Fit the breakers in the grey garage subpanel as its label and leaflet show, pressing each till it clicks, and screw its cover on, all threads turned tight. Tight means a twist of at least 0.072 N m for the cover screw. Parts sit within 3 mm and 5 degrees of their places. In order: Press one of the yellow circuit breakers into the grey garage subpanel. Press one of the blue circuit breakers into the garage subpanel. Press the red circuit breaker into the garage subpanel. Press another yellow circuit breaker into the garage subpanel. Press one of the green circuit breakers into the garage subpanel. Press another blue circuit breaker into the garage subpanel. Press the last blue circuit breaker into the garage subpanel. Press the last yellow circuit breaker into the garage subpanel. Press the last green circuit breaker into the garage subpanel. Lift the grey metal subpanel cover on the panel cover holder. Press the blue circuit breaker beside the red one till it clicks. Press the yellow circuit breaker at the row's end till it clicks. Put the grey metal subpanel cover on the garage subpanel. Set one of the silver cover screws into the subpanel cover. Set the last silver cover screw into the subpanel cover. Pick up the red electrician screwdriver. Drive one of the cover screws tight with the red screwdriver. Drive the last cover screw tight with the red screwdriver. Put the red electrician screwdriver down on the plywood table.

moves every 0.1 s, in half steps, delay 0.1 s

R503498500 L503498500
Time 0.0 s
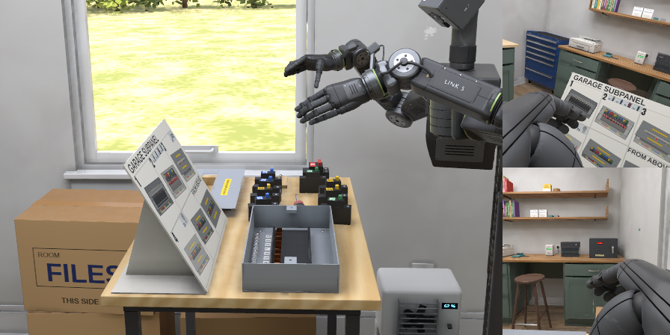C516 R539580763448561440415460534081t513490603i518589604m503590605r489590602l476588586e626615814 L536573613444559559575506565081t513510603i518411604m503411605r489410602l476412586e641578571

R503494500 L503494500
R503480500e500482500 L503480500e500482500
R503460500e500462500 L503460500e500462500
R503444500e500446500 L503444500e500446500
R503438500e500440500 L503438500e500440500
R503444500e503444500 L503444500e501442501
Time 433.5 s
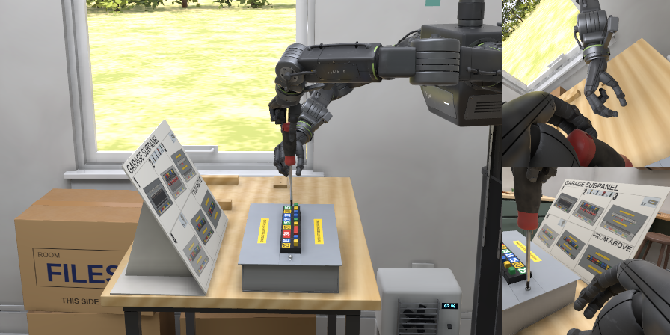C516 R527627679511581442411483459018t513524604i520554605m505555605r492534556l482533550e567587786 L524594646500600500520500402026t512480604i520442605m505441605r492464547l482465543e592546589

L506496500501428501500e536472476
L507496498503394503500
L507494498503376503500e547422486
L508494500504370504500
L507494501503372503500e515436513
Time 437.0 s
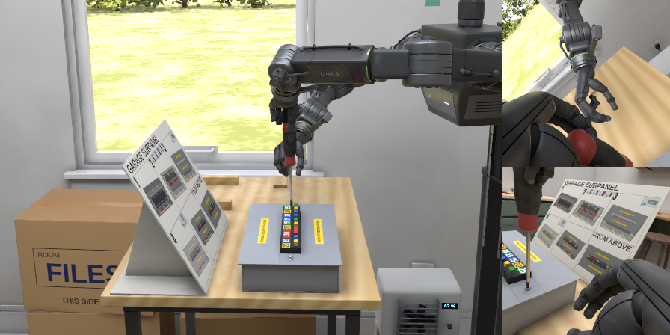C516 R527627679511581442411483459018t513524604i520554605m505555605r492534556l482533550e567587786 L524595646500600500502500400026t514480604i520441605m505442605r492464547l482465543e589548592

L504496498500468500500t498480494
L504494498501470501500
L503494500501478501500
L503494500501480501500
L504496501503452500500e527478482
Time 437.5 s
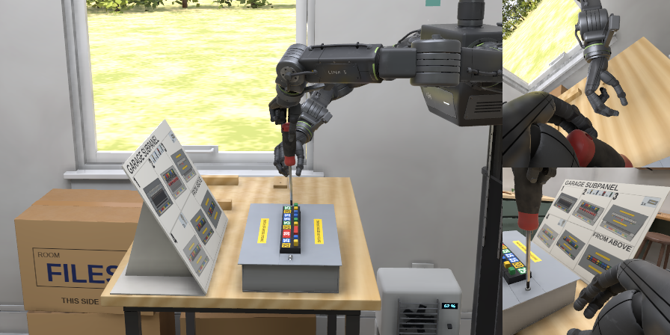C516 R527627679511581442411483459018t513524604i520554605m505555605r492534556l482533550e567587786 L524595646500600500521500402026t510480604i520442605m506441605r492464547l482465543e592546589

L504496498503414500500
L507496498503384500500t503480495m499512496
L508494497503372503500
L508494500503370503500t504480494
L507494501503372503500e508446515
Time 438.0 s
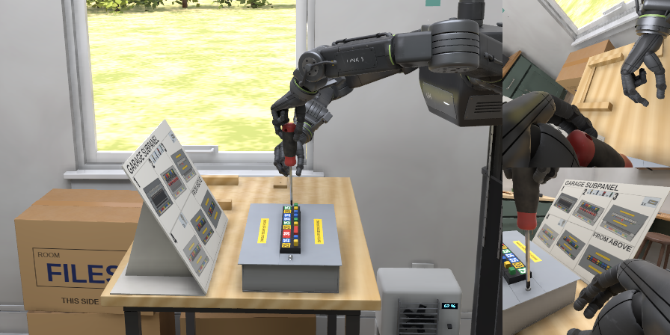C516 R528627679511581442411483459018t513524604i520554605m505555605r492534556l482533550e567587786 L525595645500600500579500439026t510480604i520442605m505441605r492464547l482465543e600535586

L506496503503372503500
L506496503500368503500
L503496503499362501500
L504496504499358501500e432460587
L503500506499386501500
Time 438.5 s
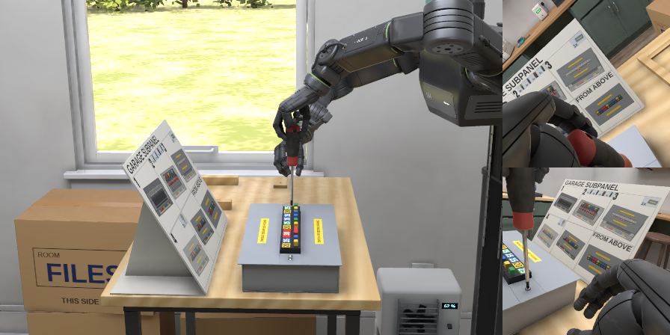C516 R527627679511581442411483459018t513524604i520554605m505555605r492534556l482533550e567587786 L526595645501600502597499524026t511480604i520442605m505441605r492464547l482465543e595528594

L504504504496432502500
L503506503496492502500
L501506499497544500500
L500504494499580501500
L498504493499600501500
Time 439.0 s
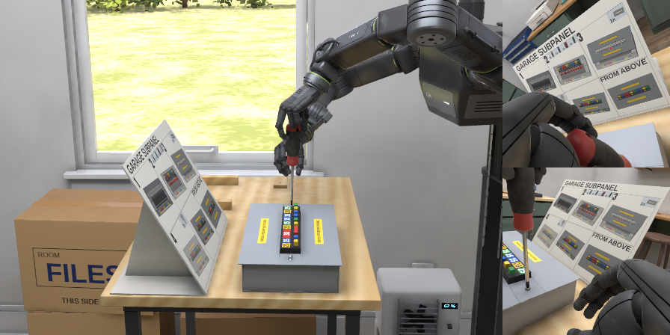C516 R528627679511580442411482459018t513524604i520554605m505555605r492534556l482533550e567587786 L526595646499600500593500538026t511480604i520442605m505441605r492464547l482465543e592526598

L497502494499594501500
L497502497500576503500
L499502499500558503500
L499502501500546503500
L500502500499540501500
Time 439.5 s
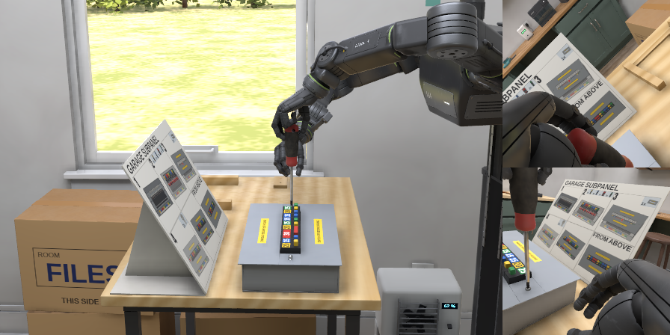C516 R527627679511581442411483459018t513524604i520554605m505555605r492534556l482533550e567587785 L525595645499600500599501486026t515480604i520441606m505442605r492464547l482465543e599531589

L500502500500538500500
L500502500500552500500t496480494i499510497
L500502500500574500500
L499502501500596500500
L499502501500608500500
